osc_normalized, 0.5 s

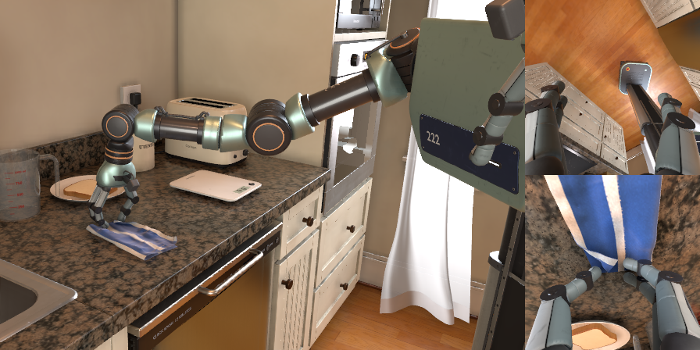R 652 -489 928, 13 -9 -99, 86 51 7, 31, tips 0 -25 145, 12 23 146, -12 23 146. L 314 327 1293, 0 0 -100, 0 -100 0, 126, tips 0 75 145, 12 -74 147, -12 -74 147. Camera 639 617 1404, -28 -91 -32, -96 28 5

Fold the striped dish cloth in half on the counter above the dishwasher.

[0.029, 0.012, 0.004, -0.012, 0.019, 0.000, 0.29, 0.000, -0.031, 0.002, 0.000, 0.018, 0.000, 0.000, 0.024, 0.001, 0.000, 0.000, 0.000, 0.000, 0.000, 0.000, -1.00, 0.000, 0.000, 0.000, 0.000, 0.000, 0.000, 0.000, 0.000, 0.000]
